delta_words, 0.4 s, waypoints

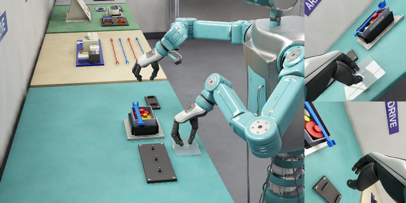R -33 600 1944, -8 90 44, -99 -2 -13, 30, tips 15 24 124, 21 70 125, 4 69 125. L 103 713 1579, 0 100 0, 100 0 10, 15, tips 15 -32 125, 21 -62 126, 4 -62 126. Base. Camera 738, 0 34 94, 100 1 0

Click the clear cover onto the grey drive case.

R right 16 up 4 away 48 tipaway 0 open 1t500499501i500500500m500501500 L right 0 tipaway 0 close 15t503474489i499516493m500508496 B500500500
